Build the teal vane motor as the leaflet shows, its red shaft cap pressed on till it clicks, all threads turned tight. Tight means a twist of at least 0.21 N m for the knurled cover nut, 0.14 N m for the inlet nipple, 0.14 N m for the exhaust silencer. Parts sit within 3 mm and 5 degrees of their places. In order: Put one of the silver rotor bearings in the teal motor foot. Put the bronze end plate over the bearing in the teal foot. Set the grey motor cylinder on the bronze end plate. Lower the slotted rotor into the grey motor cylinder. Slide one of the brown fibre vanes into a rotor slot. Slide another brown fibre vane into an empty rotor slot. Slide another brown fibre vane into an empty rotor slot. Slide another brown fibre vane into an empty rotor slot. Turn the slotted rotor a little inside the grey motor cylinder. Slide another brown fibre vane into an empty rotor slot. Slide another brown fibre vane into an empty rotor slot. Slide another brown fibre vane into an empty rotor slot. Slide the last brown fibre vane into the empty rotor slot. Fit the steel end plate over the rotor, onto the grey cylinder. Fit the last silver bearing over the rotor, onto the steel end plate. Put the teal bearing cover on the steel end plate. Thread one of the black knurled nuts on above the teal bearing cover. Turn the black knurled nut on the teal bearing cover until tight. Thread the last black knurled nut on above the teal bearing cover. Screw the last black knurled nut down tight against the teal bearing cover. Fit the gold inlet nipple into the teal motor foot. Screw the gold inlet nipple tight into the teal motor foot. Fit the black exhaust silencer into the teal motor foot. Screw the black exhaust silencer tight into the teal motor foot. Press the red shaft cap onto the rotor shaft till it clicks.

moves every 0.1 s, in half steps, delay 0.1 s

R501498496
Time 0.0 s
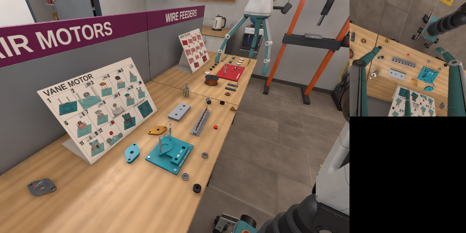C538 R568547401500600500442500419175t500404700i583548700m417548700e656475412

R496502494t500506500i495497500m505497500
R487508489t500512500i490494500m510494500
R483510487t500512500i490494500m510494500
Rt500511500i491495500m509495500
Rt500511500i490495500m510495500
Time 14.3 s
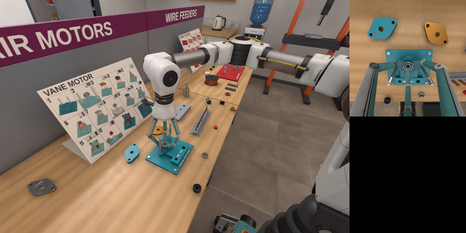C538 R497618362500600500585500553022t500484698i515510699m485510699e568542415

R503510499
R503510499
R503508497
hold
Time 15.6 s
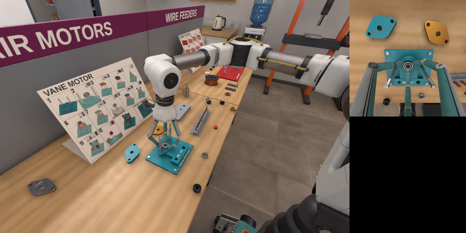C538 R497620362500600500585500553027t500481698i517511698m483511698e568543415

Rt500496501i503502501m497502501
Rt500497501i503502501m497502501
Rt500497501
Rm497502501
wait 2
R499470497
R499438497i502501501e500462500
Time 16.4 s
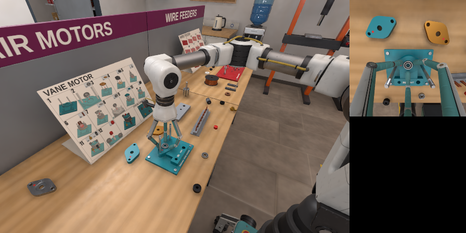C538 R497620362500600500585500553033t500478698i520512698m480512698e568543415

R499400497i501500501m500500501
R501380498t500496500i503501500m498501500
R501380498500504500500t500490500i507504500m493503500
R499392504500510500500t500486500i512506500m488506500
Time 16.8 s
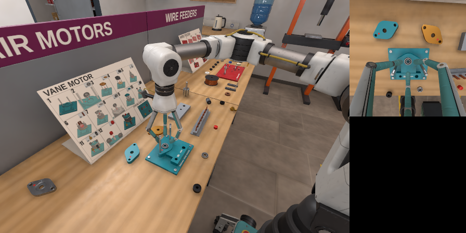C538 R497608362500600500585500553038t500475699i522513699m478514699e568536415

R490414526500536500500t500485500i513507500m487507500
R482436553500566500500m491505500
R473466577500600500500
R470492591500626500500
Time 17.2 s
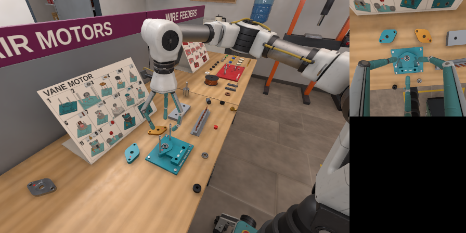C538 R496593366500600500592500540071t500457699i536521699m464521699e569528415

R470518591500640500500
R470536585500648500500
R473556577500648500500
R476576570502646501500
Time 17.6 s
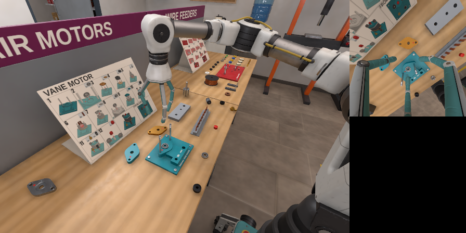C538 R491594380500600500596500471073t500457699i537521699m463522699e571529417

R481594555502624501500
R487608540502596501500
R494602521500560500500
R496588509
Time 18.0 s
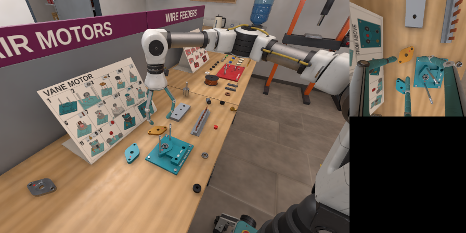C538 R487607390500600500553500415073t500457699i537521699m463522699e572535419

R500556500
R501530496
hold
R501502496502500501500
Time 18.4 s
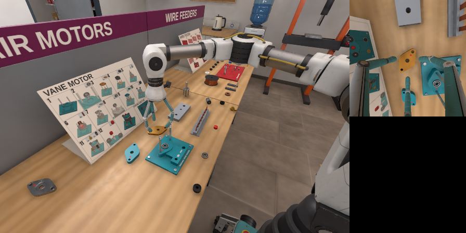C538 R487619391500600499542499409073t500457699i537521699m463522699e572541419

R501498498
hold
R501498498
R503508499
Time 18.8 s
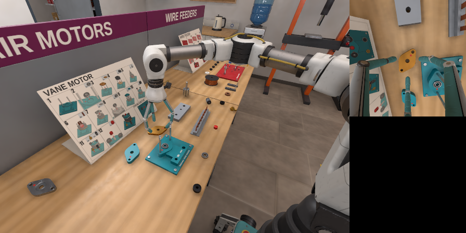C538 R487619392500600500541500409073t500457699i537521699m463522699e572541419

R504518500
R504528501
R503532499
R501528498
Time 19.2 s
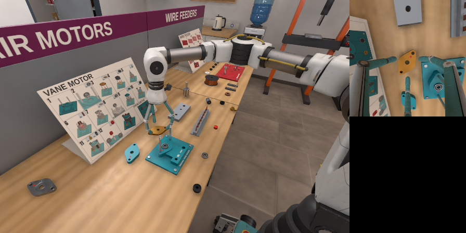C538 R487622392500600500542500409073t500457699i537521699m463522699e572542419

R501524496
hold
hold
R501500498
